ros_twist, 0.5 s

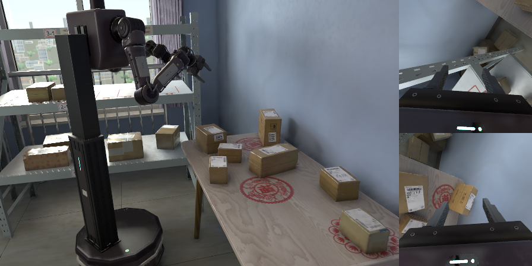R 523 -287 444, 75 -13 -65, 64 -10 76, 70. L 558 -59 444, 75 -10 -65, -64 10 -76, 70. Base. Camera -799 -1390 704, 71 62 -34, 65 -76 -3

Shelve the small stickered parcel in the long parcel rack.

right_twist: {linear: {x: -0.001, y: 0.000, z: 0.001}, angular: {x: 0.00, y: 0.00, z: 0.00}}
right_gripper: {position: 0.070}
left_twist: {linear: {x: -0.001, y: 0.000, z: 0.001}, angular: {x: 0.00, y: 0.00, z: 0.00}}
left_gripper: {position: 0.070}
cmd_vel: {linear: {x: 0.018, y: 0.069}, angular: {z: -0.496}}
